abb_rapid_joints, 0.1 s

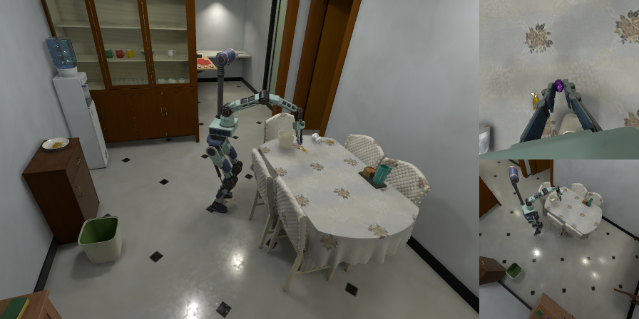R joints 11 58 37 69 -58 61 88, 715 18 923, 25 -27 -93, -76 -65 -1, 21. Torso joints 365. Base. Camera 545 -2100 2031, -15 82 -55, 98 21 6
MoveAbsJ [10.8,57.5,36.8,68.7,-58.0,60.7,88.2], vmax, fine, tool0;
g_MoveTo 20.9;
Set_torso [365.0];
Set_base [0.0,0.0,0.0];

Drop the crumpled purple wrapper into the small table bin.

MoveAbsJ [12.7,54.4,41.7,71.6,-50.0,65.7,88.9], vmax, fine, tool0;
g_MoveTo 19.5;
Set_torso [365.9];
Set_base [-0.1,-0.1,0.0];
